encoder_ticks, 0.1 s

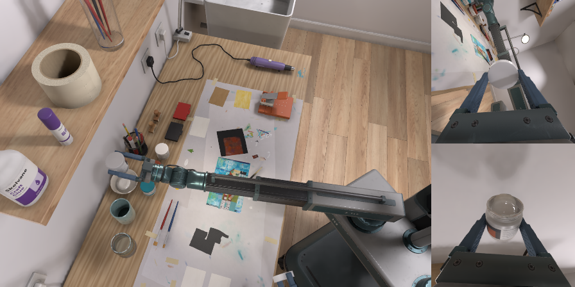R joints 38 164 161 -1 16 2, 802 -760 211, 76 -59 27, 61 79 3, 66. L joints -9 60 43 90 -96 165, 487 -140 148, -26 -97 0, -25 7 97, 66. Torso joints 419. Camera 741 -158 1252, -25 -41 -88, -87 50 1
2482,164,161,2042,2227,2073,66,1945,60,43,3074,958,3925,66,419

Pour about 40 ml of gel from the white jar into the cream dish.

2483,164,161,2035,2228,1991,56,1945,59,43,3074,958,3925,56,419
